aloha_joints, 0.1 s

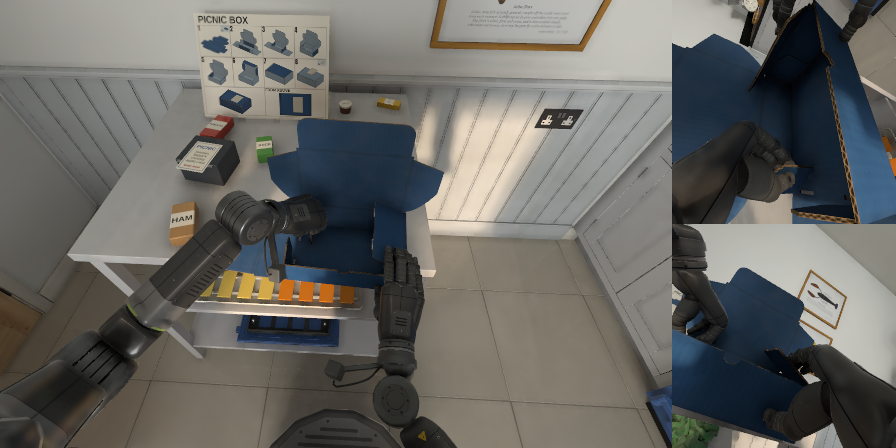R joints -17 11 -37 107 -104 -42 111, 385 -77 912, 86 6 -51, 51 -17 84, 73, tips 19 20 125, 21 108 123, 4 107 125, -12 107 121, -28 104 102. L joints 27 25 -37 101 35 -58 -34, 503 85 909, 44 10 -89, -39 91 -9, 0, tips 14 -39 124, 22 -52 124, 4 -53 126, -12 -54 122, -29 -46 107. Torso joints 388. Base. Head 3 51. Camera 63 3 1475, 63 3 -78, 5 -100 0
[0.469, 0.434, -0.650, 1.770, 0.617, -1.015, -0.589, 0.00, 0.014, -0.039, 0.124, 0.022, -0.052, 0.124, 0.004, -0.053, 0.126, -0.012, -0.054, 0.122, -0.029, -0.046, 0.107, -0.300, 0.185, -0.642, 1.871, -1.811, -0.738, 1.931, 0.76, 0.019, 0.020, 0.125, 0.021, 0.108, 0.123, 0.004, 0.107, 0.125, -0.012, 0.107, 0.121, -0.028, 0.104, 0.102, 0.388, 0.000, 0.000, 0.000, 0.048, 0.890]

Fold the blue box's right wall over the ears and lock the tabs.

[0.470, 0.433, -0.652, 1.740, 0.645, -1.019, -0.595, 0.00, 0.018, -0.059, 0.116, 0.021, -0.043, 0.120, 0.005, -0.045, 0.123, -0.012, -0.051, 0.121, -0.027, -0.049, 0.110, -0.266, 0.194, -0.680, 1.820, -1.797, -0.773, 1.918, 0.75, 0.020, 0.019, 0.125, 0.023, 0.105, 0.125, 0.004, 0.107, 0.125, -0.012, 0.106, 0.122, -0.028, 0.104, 0.102, 0.388, 0.000, 0.000, 0.000, 0.047, 0.890]
